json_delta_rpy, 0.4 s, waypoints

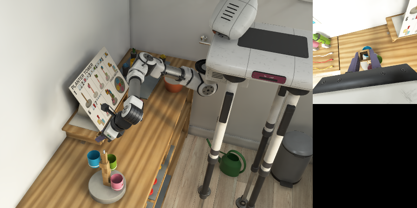R 591 517 1141, 64 -1 -77, -1 -100 1, 28. Base. Camera 129 1384 2164, 19 -73 -66, -96 -29 4

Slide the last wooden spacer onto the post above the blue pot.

{"arm": {"position": {"x": -1.5, "y": 58.9, "z": -48.4}, "rotation": {"roll": 0.3, "pitch": -0.3, "yaw": 0.3}, "grip": 0.00}}
